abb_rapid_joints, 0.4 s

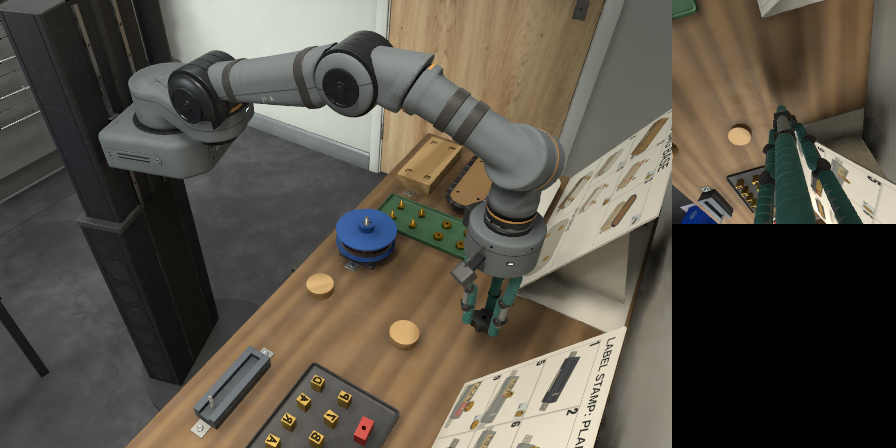R joints 31 -15 64 48 -23 79 -138, 688 -219 95, 3 -1 -100, 98 18 3, 34. Torso joints 810. Base. Camera 598 -765 746, -20 72 -67, 96 26 -1
MoveAbsJ [30.9,-15.4,63.7,48.0,-22.7,78.6,-137.6], vmax, fine, tool0;
g_MoveTo 34.4;
Set_torso [810.4];
Set_base [0.0,0.0,0.0];

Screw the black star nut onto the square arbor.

MoveAbsJ [42.2,-34.8,45.9,77.9,-18.2,65.2,-132.5], vmax, fine, tool0;
g_MoveTo 23.8;
Set_base [0.0,-0.1,0.0];
